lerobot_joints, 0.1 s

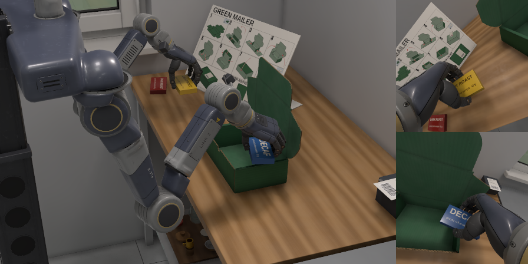R joints 9 25 -22 110 3 -91 41, 519 -119 931, 12 32 -94, 94 -33 0, 52, tips 15 12 124, 21 80 125, 4 80 126, -12 80 122, -27 79 109. L joints 42 30 -19 104 27 -97 -17, 491 333 923, 0 -1 -100, -99 12 0, 52, tips 15 -12 124, 21 -79 125, 4 -79 125, -12 -79 121, -28 -75 109. Torso joints 565. Base. Camera -191 -1319 1769, 35 79 -50, 91 -41 0
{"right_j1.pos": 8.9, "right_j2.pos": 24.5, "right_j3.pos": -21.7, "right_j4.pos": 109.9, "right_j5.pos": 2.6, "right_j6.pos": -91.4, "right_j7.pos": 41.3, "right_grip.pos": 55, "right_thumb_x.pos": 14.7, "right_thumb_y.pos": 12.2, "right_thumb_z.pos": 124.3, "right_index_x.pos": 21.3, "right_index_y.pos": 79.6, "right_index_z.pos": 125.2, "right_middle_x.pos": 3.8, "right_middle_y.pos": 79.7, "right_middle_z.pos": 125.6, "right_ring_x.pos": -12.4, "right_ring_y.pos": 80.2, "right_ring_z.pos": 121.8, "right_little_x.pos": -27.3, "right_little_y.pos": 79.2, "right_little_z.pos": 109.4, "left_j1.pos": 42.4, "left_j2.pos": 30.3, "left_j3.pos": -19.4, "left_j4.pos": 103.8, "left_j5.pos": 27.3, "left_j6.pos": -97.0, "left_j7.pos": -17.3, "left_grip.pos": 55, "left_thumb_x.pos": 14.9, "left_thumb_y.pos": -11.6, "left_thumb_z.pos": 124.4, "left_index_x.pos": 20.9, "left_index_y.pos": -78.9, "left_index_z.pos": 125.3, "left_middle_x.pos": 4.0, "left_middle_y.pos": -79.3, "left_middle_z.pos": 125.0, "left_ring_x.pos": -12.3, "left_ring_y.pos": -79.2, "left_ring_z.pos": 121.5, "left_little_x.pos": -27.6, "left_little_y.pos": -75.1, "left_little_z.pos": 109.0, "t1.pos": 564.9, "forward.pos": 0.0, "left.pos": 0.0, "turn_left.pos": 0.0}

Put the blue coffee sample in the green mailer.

{"right_j1.pos": 3.6, "right_j2.pos": 27.2, "right_j3.pos": -23.9, "right_j4.pos": 105.8, "right_j5.pos": 3.8, "right_j6.pos": -89.6, "right_j7.pos": 42.7, "right_grip.pos": 38, "right_thumb_x.pos": 15.6, "right_thumb_y.pos": 38.3, "right_thumb_z.pos": 119.3, "right_index_x.pos": 21.0, "right_index_y.pos": 64.5, "right_index_z.pos": 123.1, "right_middle_x.pos": 4.5, "right_middle_y.pos": 72.4, "right_middle_z.pos": 124.2, "right_ring_x.pos": -12.4, "right_ring_y.pos": 78.8, "right_ring_z.pos": 121.7, "right_little_x.pos": -27.1, "right_little_y.pos": 77.7, "right_little_z.pos": 109.5, "left_j1.pos": 40.1, "left_j2.pos": 29.7, "left_j3.pos": -20.4, "left_j4.pos": 105.1, "left_j5.pos": 25.1, "left_j6.pos": -96.3, "left_j7.pos": -13.8, "left_grip.pos": 39, "left_thumb_x.pos": 15.0, "left_thumb_y.pos": -38.6, "left_thumb_z.pos": 119.5, "left_index_x.pos": 20.5, "left_index_y.pos": -64.1, "left_index_z.pos": 123.2, "left_middle_x.pos": 4.1, "left_middle_y.pos": -72.1, "left_middle_z.pos": 123.3, "left_ring_x.pos": -12.5, "left_ring_y.pos": -74.9, "left_ring_z.pos": 120.8, "left_little_x.pos": -27.5, "left_little_y.pos": -75.0, "left_little_z.pos": 109.0, "t1.pos": 564.9, "forward.pos": 0.0, "left.pos": -0.1, "turn_left.pos": 0.0}
